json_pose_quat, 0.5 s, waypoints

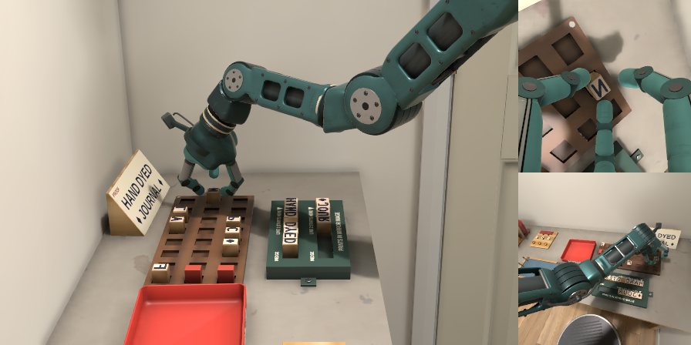R 352 -536 50, -13 -48 -87, -98 -8 19, 35, tips 0 -26 153, 22 13 153, -23 13 153. Camera 713 736 601, -31 -87 -37, -94 35 -3
{"arm": {"position": [0.352, -0.536, 0.050], "rotation": [0.233, 0.725, -0.638, 0.114], "gripper": 0.035, "thumb": [0.000, -0.026, 0.153], "index": [0.022, 0.013, 0.153], "middle": [-0.023, 0.013, 0.153]}}

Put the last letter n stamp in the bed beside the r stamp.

{"arm": {"position": [0.351, -0.536, 0.041], "gripper": 0.015, "thumb": [0.000, -0.016, 0.151], "index": [0.012, 0.007, 0.150], "middle": [-0.012, 0.007, 0.150]}}
